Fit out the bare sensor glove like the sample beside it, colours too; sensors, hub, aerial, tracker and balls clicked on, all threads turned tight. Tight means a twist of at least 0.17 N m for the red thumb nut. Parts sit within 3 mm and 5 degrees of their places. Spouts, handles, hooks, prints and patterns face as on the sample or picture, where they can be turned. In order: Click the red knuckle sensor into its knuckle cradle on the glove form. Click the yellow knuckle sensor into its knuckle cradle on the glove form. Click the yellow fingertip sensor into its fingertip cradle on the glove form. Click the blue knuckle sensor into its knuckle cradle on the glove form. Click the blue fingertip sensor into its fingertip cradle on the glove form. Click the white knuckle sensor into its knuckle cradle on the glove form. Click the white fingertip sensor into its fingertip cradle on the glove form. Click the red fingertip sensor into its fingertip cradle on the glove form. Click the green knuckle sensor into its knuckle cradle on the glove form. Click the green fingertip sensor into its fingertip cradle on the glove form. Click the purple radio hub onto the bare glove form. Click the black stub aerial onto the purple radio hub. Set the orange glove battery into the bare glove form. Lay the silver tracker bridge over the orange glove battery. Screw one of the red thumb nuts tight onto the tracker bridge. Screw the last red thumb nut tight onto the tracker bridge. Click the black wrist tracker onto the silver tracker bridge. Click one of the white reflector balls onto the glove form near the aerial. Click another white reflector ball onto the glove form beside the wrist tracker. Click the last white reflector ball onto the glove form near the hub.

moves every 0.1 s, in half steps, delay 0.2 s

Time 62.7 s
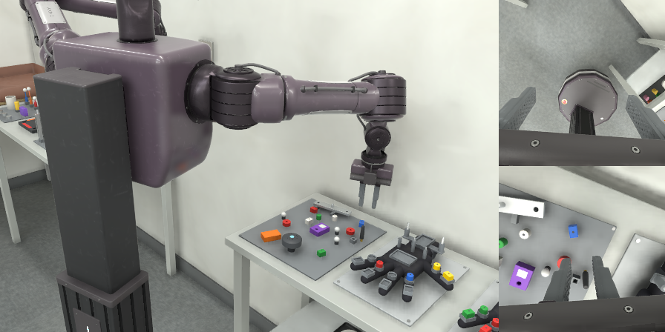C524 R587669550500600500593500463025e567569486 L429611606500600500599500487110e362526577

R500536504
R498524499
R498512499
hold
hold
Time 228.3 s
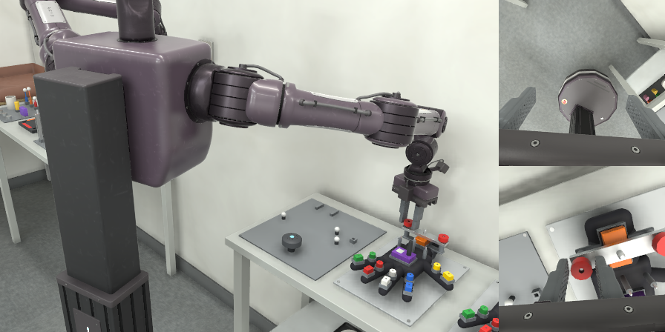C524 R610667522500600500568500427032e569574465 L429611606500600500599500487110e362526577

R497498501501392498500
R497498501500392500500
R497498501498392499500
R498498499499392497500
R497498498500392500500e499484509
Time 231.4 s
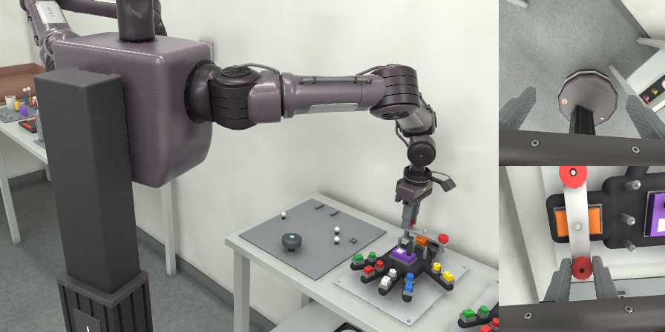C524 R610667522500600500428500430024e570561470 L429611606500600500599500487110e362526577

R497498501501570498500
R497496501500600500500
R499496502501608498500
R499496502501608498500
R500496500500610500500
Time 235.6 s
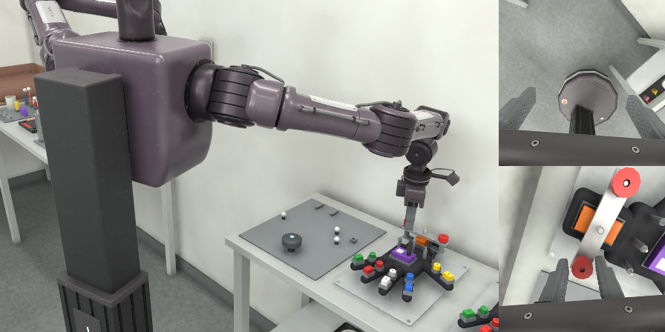C524 R610667522500600500487500401032e569578464 L429611606500600500599500487110e362526577

R496498500500392500500e502484508
R497498498498392499500
R498496499499392497500
R497498501500390500500
R497498498500390500500
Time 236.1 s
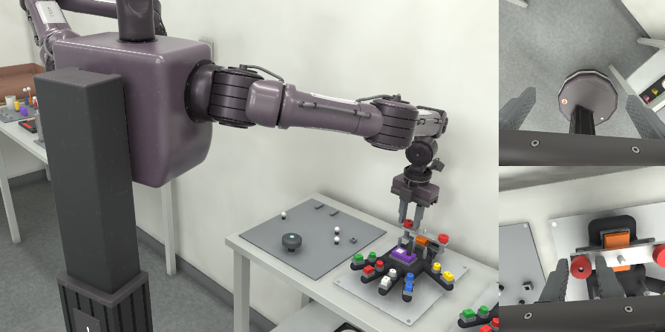C524 R610667522500600500579500438032e569575465 L429611606500600500599500487110e362526577

R497498498500392500500
R497498498500392500500
R497498501500390500500
R497498501501392498500
R498498499501392498500e502486508
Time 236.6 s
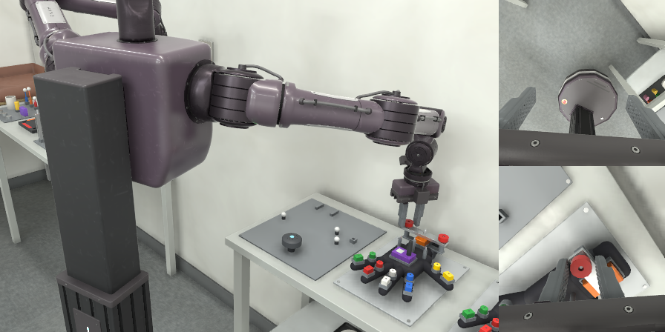C524 R610667522500600500593500538032e570573465 L429611606500600500599500487110e362526577

R498496496498390499500
R497496501498390499500
R496498500500392500500
R497498498500392500500
R498498499501392498500
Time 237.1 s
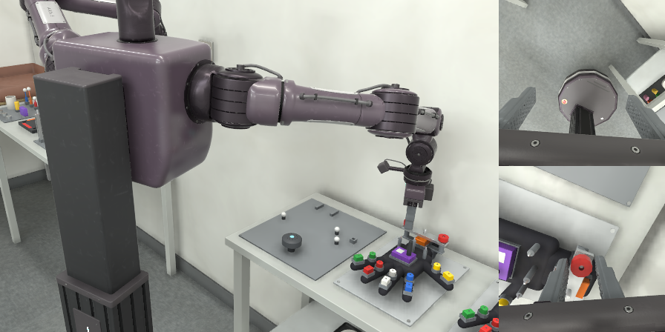C524 R610667522500600500514500599032e570570466 L429611606500600500599500487110e362526577

R498498499501392498500e502484511
R498498496500392500500
R498498499500392500500
R497498501500390500500
R497498501500390500500
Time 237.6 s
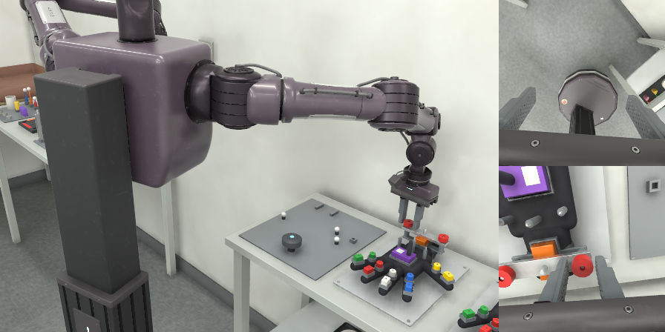C524 R610667522500600500422500562032e570566467 L429611606500600500599500487110e362526577

R497498498500392500500
R497498498501392498500
R497496498501392498500
R497496498500400500500
R497498501500438500500
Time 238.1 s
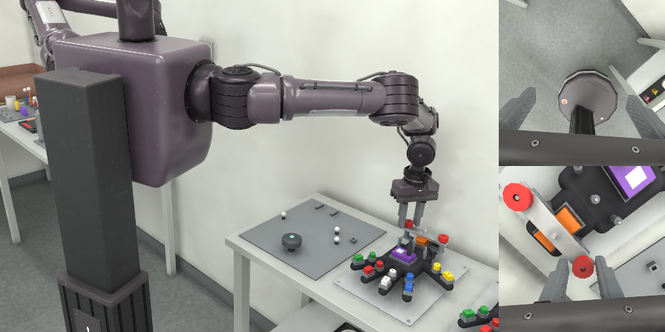C524 R610667522500600500407500464032e570563468 L429611606500600500599500487110e362526577

R498498499500478500500
Re500492512
R497498498498500499468
hold
R498498499500502500500
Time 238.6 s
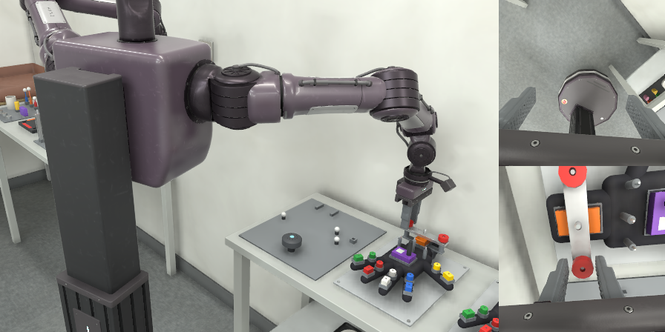C524 R610667522500600500428500431032e570561469 L429611606500600500599500487110e362526577

R498498499
hold
hold
R498498499501506498500
R498498499501546498500
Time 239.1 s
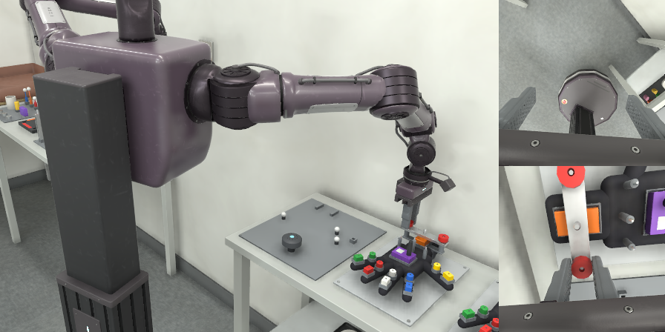C524 R610667522500600500427500432024e570561470 L429611606500600500599500487110e362526577

R498498499500588500500
R498498499500606500500
R500498500500608500500
R500498500500608500500
R500498500501610498500
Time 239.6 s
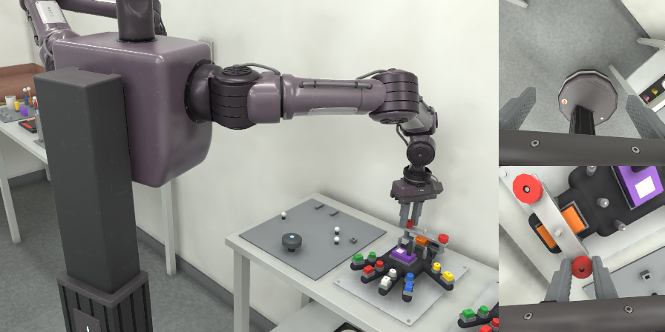C524 R610667522500600500400500491024e570564468 L429611606500600500599500487110e362526577

R500498500501610498500
R500498500501608498500
R500498500501608498500
R500498500501610498500
R500498500500610500500e497506505
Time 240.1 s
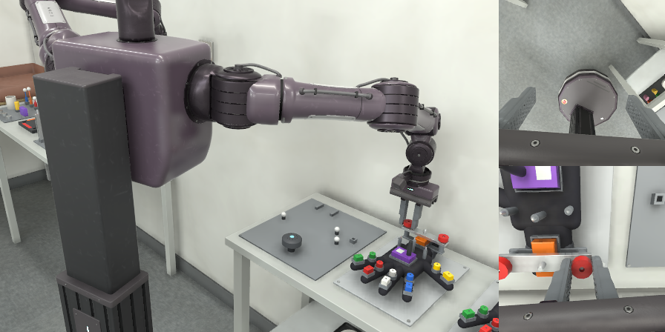C524 R610667522500600500442500581024e570568466 L429611606500600500599500487110e362526577

R500496500500610500500
R500496500501608498500
R501496498501608498500
R501496498500610500500
R501496498500610500500
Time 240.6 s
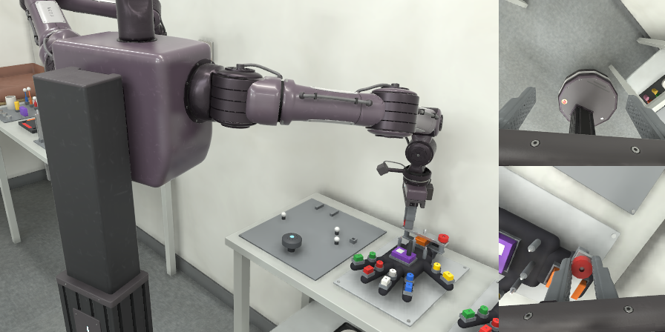C524 R610667522500600500541500591024e570571466 L429611606500600500599500487110e362526577

R501496498500608500500
R501496498500608500500e498506506
R501496498500610500500
R501496498500610500500
R501496498500610500500
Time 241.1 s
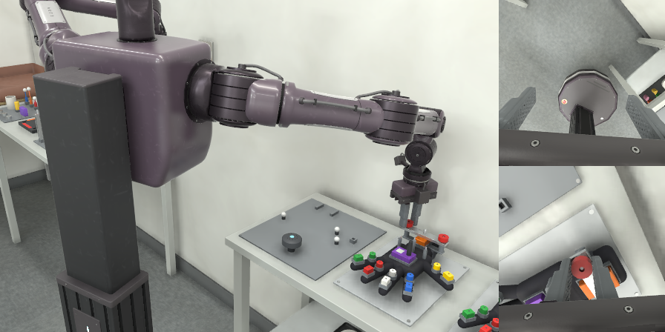C524 R610667522500600500599500511024e569574465 L429611606500600500599500487110e362526577

R499496497500610500500
R499496497500608500500
R499496497500608500500e498504506
R498496499501610498500
R498496499501610498500
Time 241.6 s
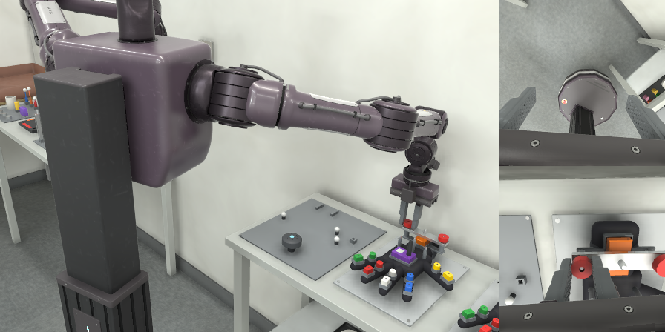C524 R610667522500600500559500419024e569576465 L429611606500600500599500487110e362526577

R498496499500608500500
R498496499500602500500
R498496499500564500500
hold
hold
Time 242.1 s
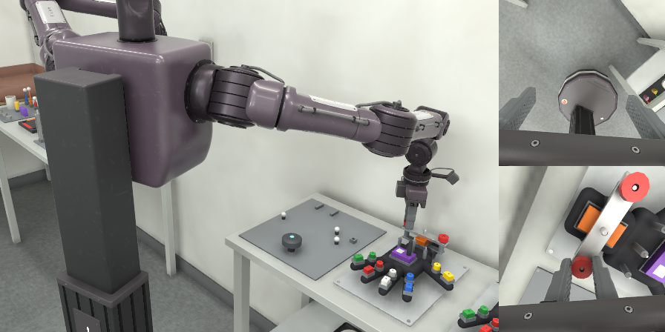C524 R610667522500600500466500406024e569579464 L429611606500600500599500487110e362526577

hold
R500496500500500500510
R498496499500500500508
hold
hold
hold
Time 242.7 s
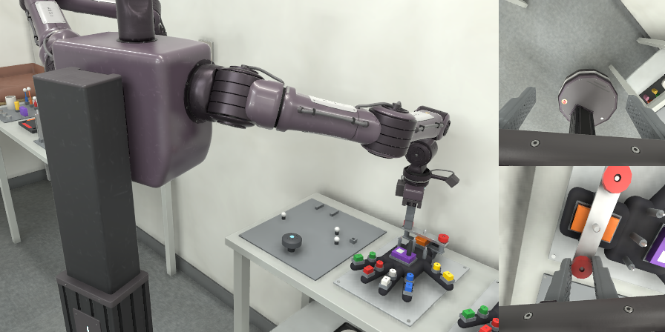C524 R610667522500600500462500408024e569579464 L429611606500600500599500487110e362526577

hold
R497498498500474500500
R498498499500430500500
R498498499500400500500
R497498498500392500500e501484506
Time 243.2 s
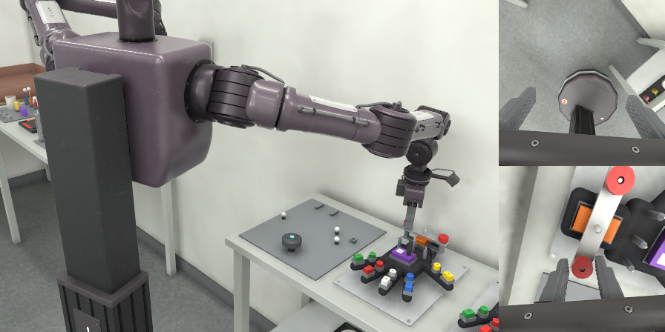C524 R610667522500600500477500403032e569578465 L429611606500600500599500487110e362526577

R496496500501392498500
R498496499501392498500
R497498498498390499500
R497498498498390499500
R497498501500390500500
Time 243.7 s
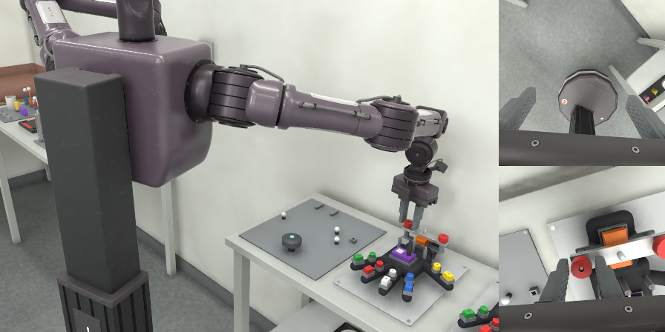C524 R610667522500600500571500430032e569575464 L429611606500600500599500487110e362526577

R497498501500392500500
R497498498500392500500
R497498498500390500500e502484511
R498498499501390498500
R497496501501392498500
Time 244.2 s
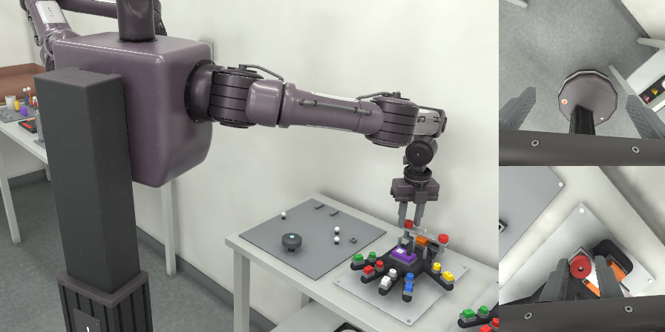C524 R610667522500600500596500527032e570572465 L429611606500600500599500487110e362526577

R497498498498392499500
R498498499498392499500
R498498499500392500500
R497498498500390500500
R496498500500390500500
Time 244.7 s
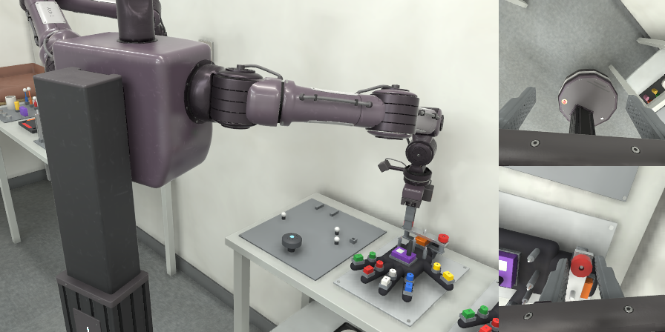C524 R610667522500600500525500597032e570570466 L429611606500600500599500487110e362526577

R497496501501392498500
R498498499501392498500e502486511
R498498496500392500500
R498498499500390500500
R498498499500390500500
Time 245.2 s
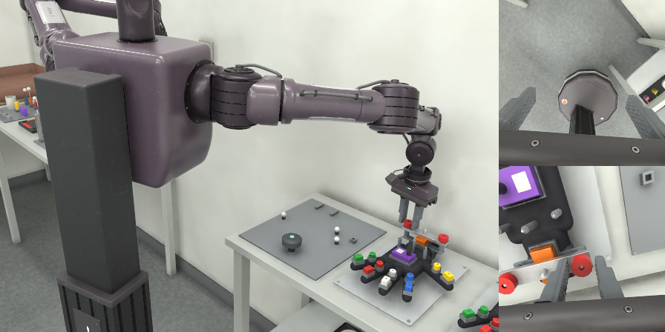C524 R610667522500600500429500570032e570567467 L429611606500600500599500487110e362526577

R497498501500392500500
R496496500500392500500
R497498498501390498500e501484510
R498498499501392498500
R498496499500416500500
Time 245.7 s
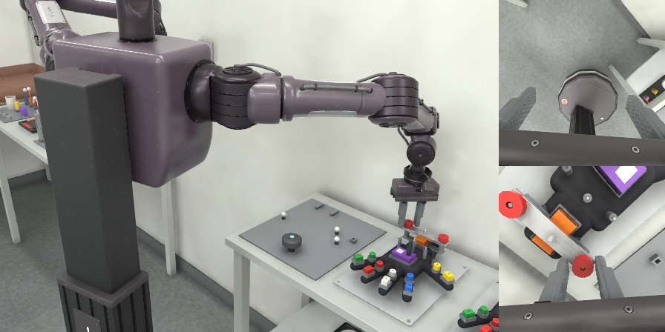C524 R610667522500600500404500474032e570563468 L429611606500600500599500487110e362526577

R497498498500460500500
hold
R498498499
R498496499500500500468
hold
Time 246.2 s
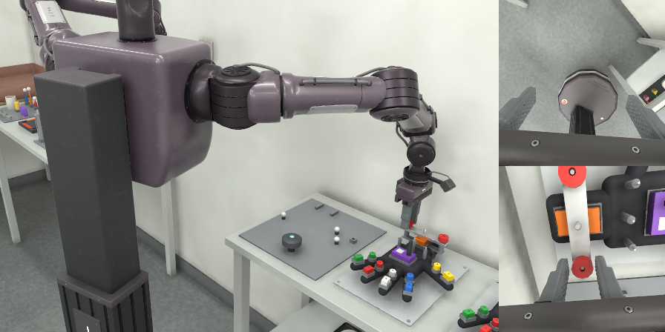C524 R610667522500600500427500431032e570562469 L429611606500600500599500487110e362526577

hold
hold
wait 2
R497498501500526500500
R497498501500570500500
R497498501500600500500
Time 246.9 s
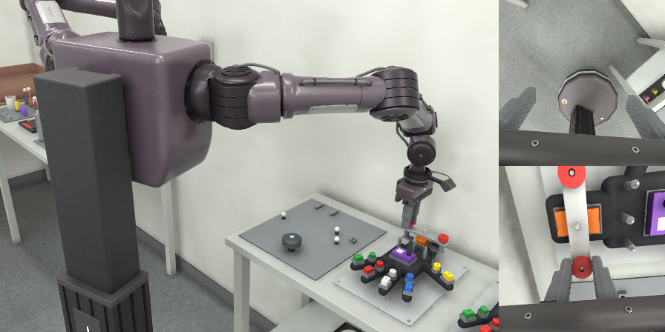C524 R610667522500600500426500433024e570562469 L429611606500600500599500487110e362526577

R499498502500610500500
R499498502500610500500
R499498502500610500500
R500498500500610500500e498510503
R500498500501610498500
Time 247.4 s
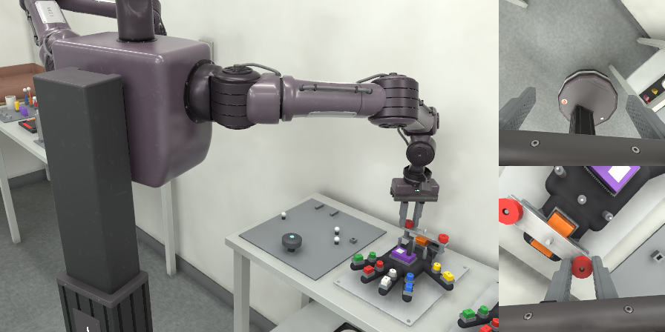C524 R610667522500600500402500521024e570566467 L429611606500600500599500487110e362526577

R500498500501610498500
R502498501500610500500
R502498501500610500500
R502498501501610498500
R502498501501610498500e497506501
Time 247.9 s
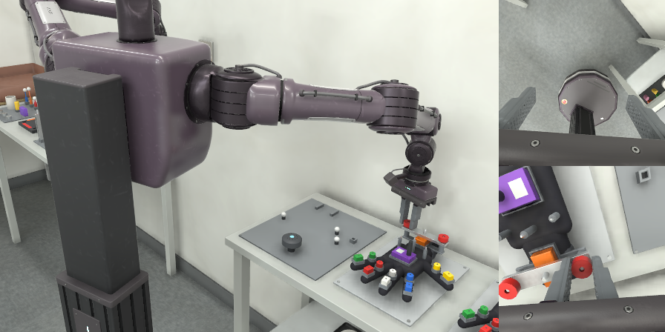C524 R610667522499600499469500595024e570569467 L429611606500600500599500487110e362526577

R501498498501612498500
R501496498501610498500
R501496498501610498500
R501496498501610498500
R501496498501612498500
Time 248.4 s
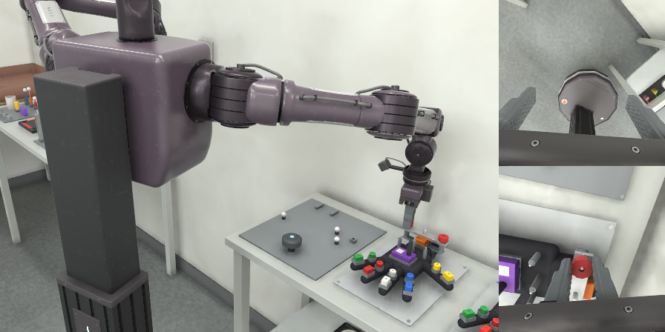C524 R610667522500600500567500575024e570572465 L429611606500600500599500487110e362526577

R501496498501612498500
R501496498501610498500e500508504
R499496497500610500500
R499496497500610500500
R499496497500610500500
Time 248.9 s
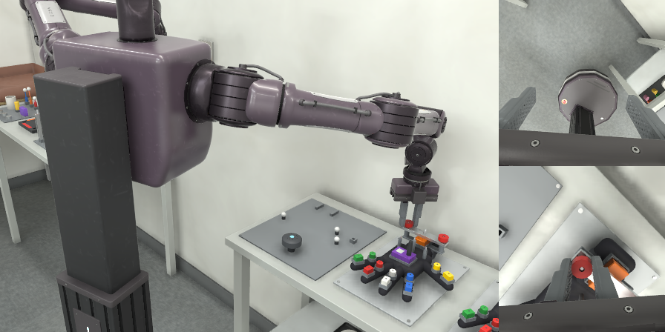C524 R610667522500600500598500480024e569575465 L429611606500600500599500487110e362526577

R499496497500612500500
R499496497500614500500e498504506
R499496497500612500500
R498496499500614500500
R497496498500614500500
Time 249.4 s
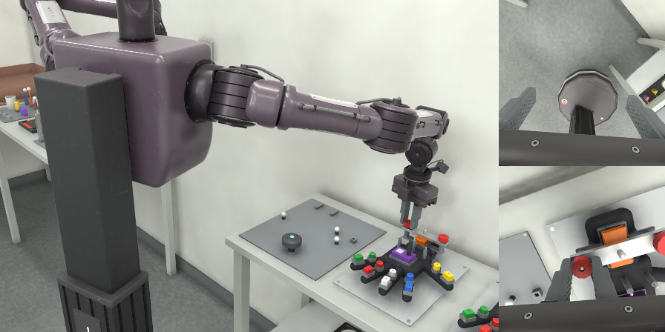C524 R610667522500600500533500406023e569577465 L429611606500600500599500487110e362526577

R497498498500588500500
R496498500500544500500
hold
hold
R497498501501502498509
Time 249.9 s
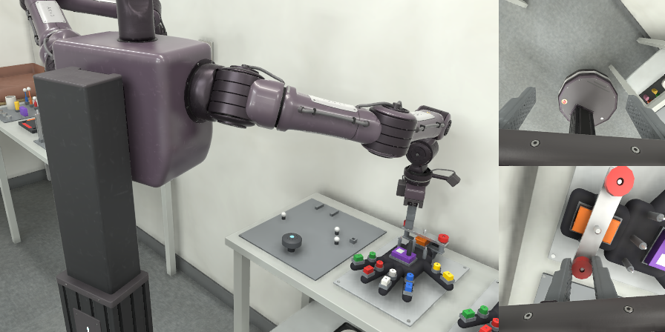C524 R610667522500600500463500407023e569579464 L429611606500600500599500487110e362526577

hold
hold
hold
hold
hold
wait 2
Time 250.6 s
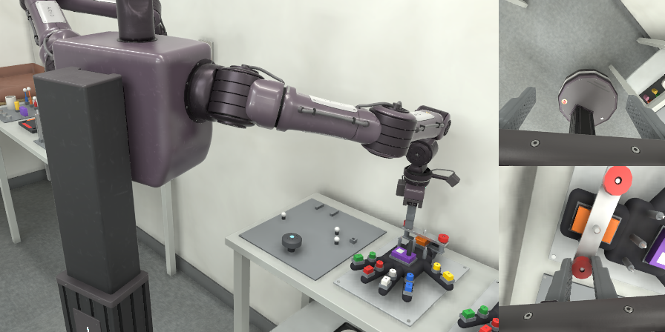C524 R610667522500600500463500407024e569579464 L429611606500600500599500487110e362526577

R497498498500492500500
R498498496500454500500
R497496498500414500500
R497496498500394500500
R497498498498390499500e502488508
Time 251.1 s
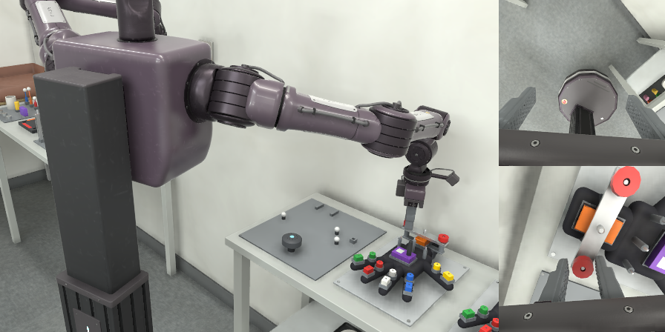C524 R610667522500600500486500401032e569578464 L429611606500600500599500487110e362526577

R498498499500392500500
R498498499500392500500
R498498499500390500500
R498498499501390498500
R497498498501392498500e503488507
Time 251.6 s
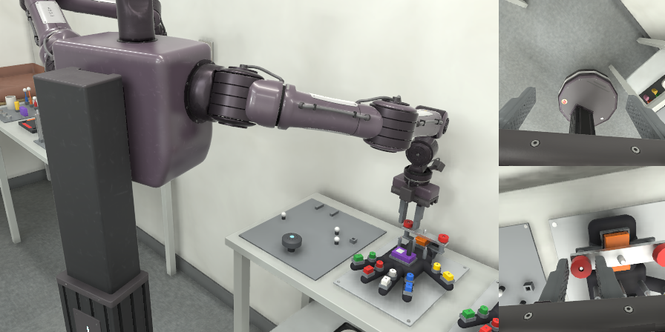C524 R610667522500600500579500438032e569575465 L429611606500600500599500487110e362526577

R497498498498392499500
R497498501498392499500
R497498501500392500500
R498496499500390500500
R497498498501390498500
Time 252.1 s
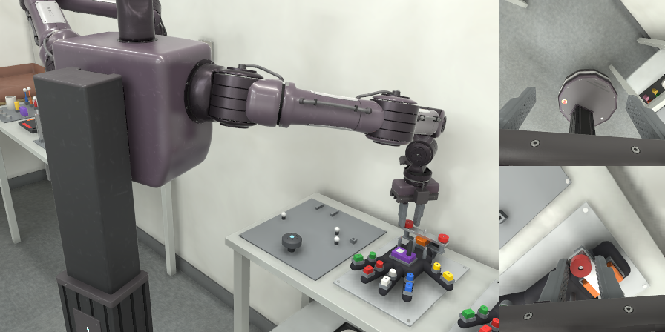C524 R610667522500600500593500536032e570573466 L429611606500600500599500487110e362526577

R496498500501392498500e503488509
R497498498500400500500
R497496501500436500500
hold
hold
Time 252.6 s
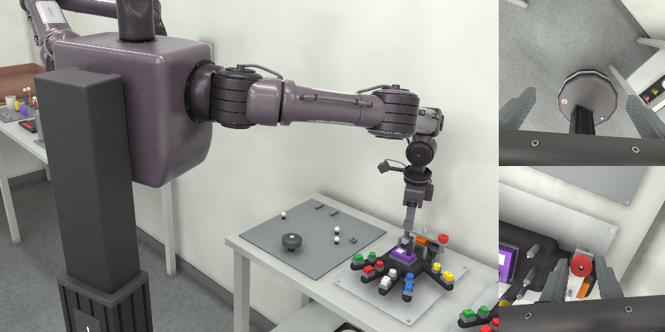C524 R610667522500600500522500598032e570570466 L429611606500600500599500487110e362526577

R497498498500500500468
hold
hold
hold
hold
hold
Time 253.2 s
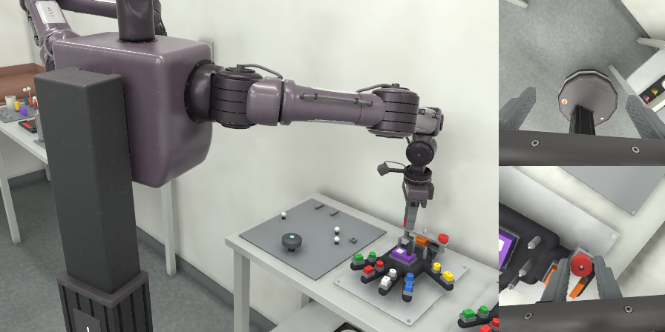C524 R610667522500600500518500598024e570570466 L429611606500600500599500487110e362526577

R498498499500508500500
R498498499500544500500
R498498499501584498500
R497498501501600498500
R497498501500598500500
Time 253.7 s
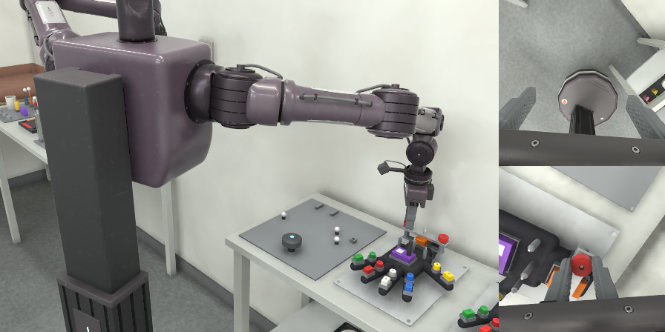C524 R610667522500600500539500592024e570571465 L429611606500600500599500487110e362526577

R497498501500562500500
R499498502500524500500
R500498500
hold
R500498500501506498500
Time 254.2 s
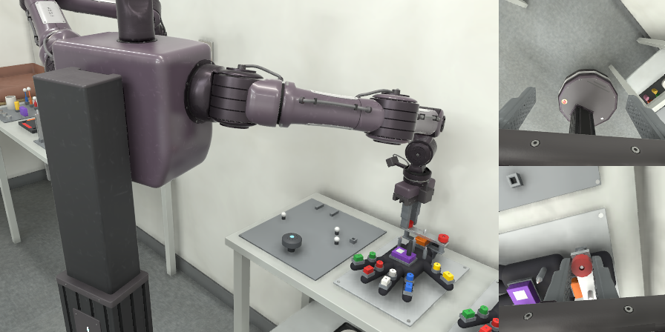C524 R610667522500600499582500557024e570573466 L429611606500600500599500487110e362526577

R500498500501544498500
R499498502503582499500e501502506
R499498502502598501500
R500498500500606500500
R501498498500608500500
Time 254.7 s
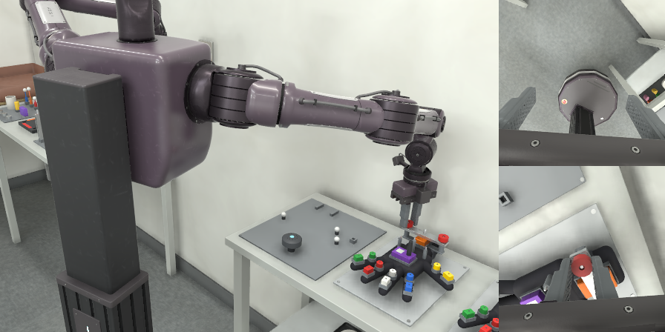C524 R610667522500600500598500520025e570573465 L429611606500600500599500487110e362526577

R499498497501600498500
R499498497501560498500
R498498496500522500500
hold
hold
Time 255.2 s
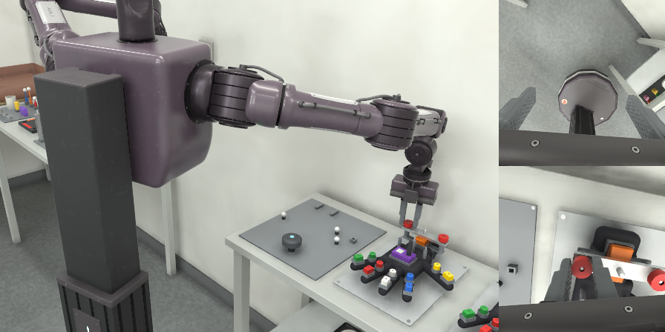C524 R610667522500600500585500447024e569575464 L429611606500600500599500487110e362526577

hold
hold
R499498497500534500500
R499498497500560500500
R498498499500546500500
hold
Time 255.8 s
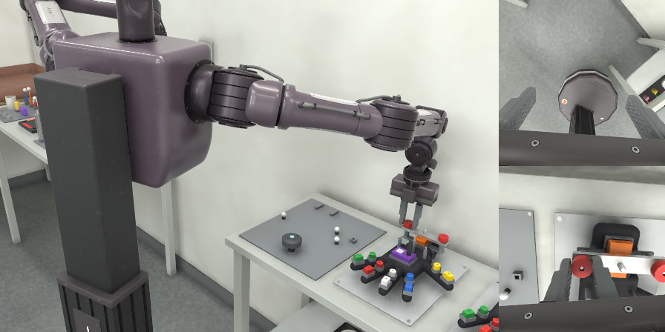C524 R610667522500600500571500430025e569576464 L429611606500600500599500487110e362526577

hold
hold
R499498497500502500510
R499498497500502500508
hold
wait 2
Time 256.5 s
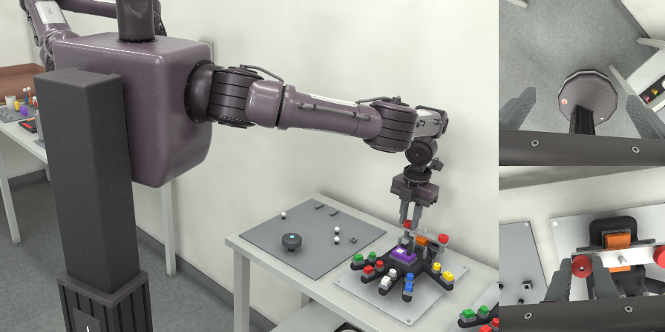C524 R610667522500600500566500425034e569576464 L429611606500600500599500487110e362526577

hold
hold
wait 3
R494498501
hold
hold
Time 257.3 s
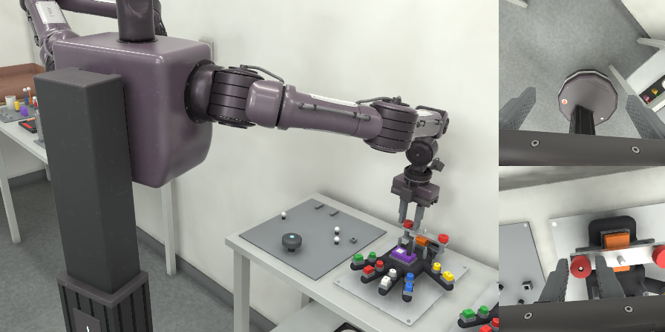C524 R610667522500600500565500424032e569576465 L429611606500600500599500487110e362526577

R497498498
hold
R497494498
R497476498500498500500
R489460498500496500500
R465460499501488498500
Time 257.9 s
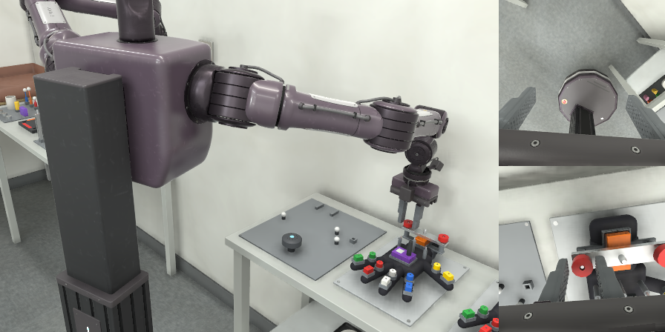C524 R610665522500600500566500425032e569576464 L429611606500600500599500487110e362526577

R437470498500480500500
R418480497500476500500e499486468
R407488497500472500534
R397492498500470500500
R391496499500468500500
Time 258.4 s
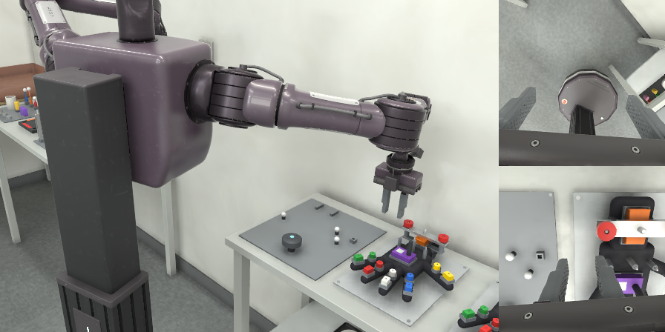C524 R593658522500600500579500439032e569572454 L429611606500600500599500487110e362526577

R390496498500466500500
R388498497499466502500
R390500498499468502500
R390504498499468502500
R391510499500466500500e504504527
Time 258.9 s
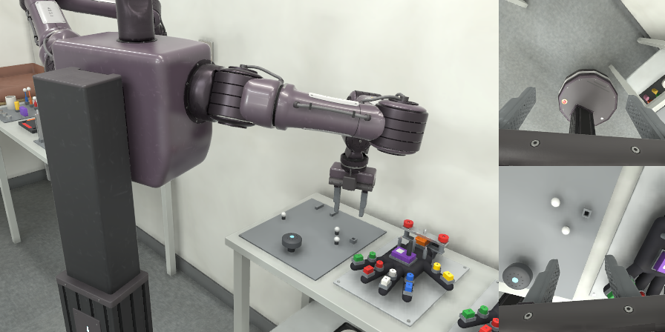C524 R562658521500600500594500466066e568572450 L429611606500600500599500487110e362526577

R394514498500468500500e507500533
R404520498500470500500e506504542
R418530497499474502500e504510545
R444538498501478503500
R468542498502484501500
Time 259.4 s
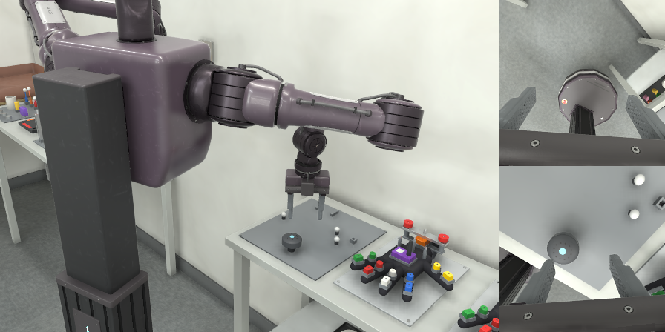C524 R535663521501600500600499495066e569574460 L429611606500600500599500487110e362526577

R485538497500490500500
R497528498
R501514498
hold
hold
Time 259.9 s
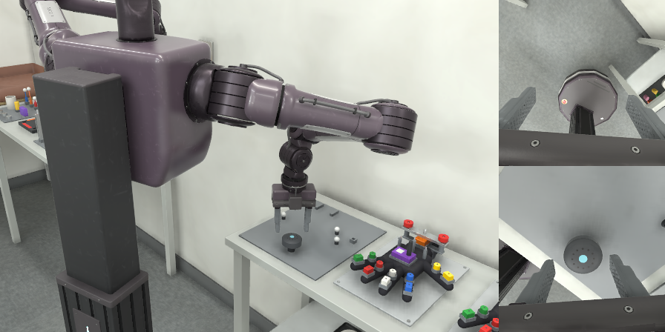C524 R531672521500600500600500504066e569577463 L429611606500600500599500487110e362526577

hold
hold
hold
R501500498
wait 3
R499516497
R499532497
